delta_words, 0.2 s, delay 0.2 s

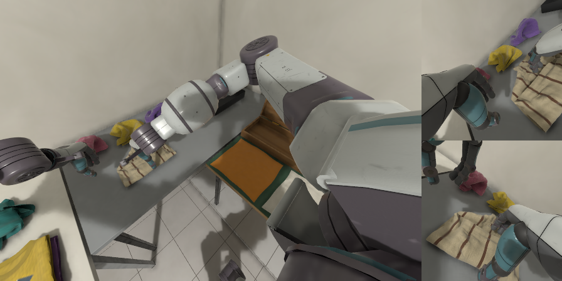R -304 549 385, -4 100 4, -70 -6 71, 98, tips 21 -2 153, 30 117 154, 5 117 155. L -472 491 296, 0 100 1, 42 1 -91, 36, tips 21 -30 153, 30 -86 154, 5 -86 154. Base. Head -45 48. Camera 1407, 0 74 67, 100 0 0

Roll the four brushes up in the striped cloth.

R down 17 near 1 tipaway 0 close 1t500500500i500500500m500500500 L right 0 open 1t500500500i500500500m500500500 B500500500
